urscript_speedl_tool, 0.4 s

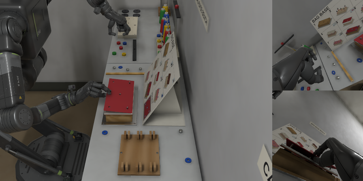R -144 785 1079, 96 28 -3, 28 -96 -4, 2, tips 14 36 124, 23 51 126, 6 54 125, -10 43 56, -22 42 51. L -101 667 1410, 1 100 0, -100 1 3, 20, tips 17 -22 107, 17 -71 108, 7 -43 74, -10 -41 66, -21 -39 60. Base. Camera 862, -1 58 81, 100 2 0

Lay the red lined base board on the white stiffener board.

speedl(in_tool([0.001, -0.008, -0.022, 0.21, 0.00, 0.01]), a=5) # right
rq_move(197) # right
set_thumb([0.002, -0.026, 0.000]) # right
set_index([0.001, 0.030, -0.005]) # right
set_middle([-0.001, 0.019, 0.000]) # right
set_ring([0.000, -0.003, 0.010]) # right
set_little([-0.001, -0.001, 0.005]) # right
speedl(in_tool([0.000, 0.000, 0.000, 0.00, 0.00, 0.00]), a=5) # left
rq_move(201) # left
set_thumb([0.000, 0.000, 0.000]) # left
set_index([0.000, 0.000, 0.000]) # left
set_middle([0.000, 0.000, 0.000]) # left
set_ring([0.000, 0.000, 0.000]) # left
set_little([0.000, 0.000, 0.000]) # left
set_base([0.000, 0.000, 0.000])
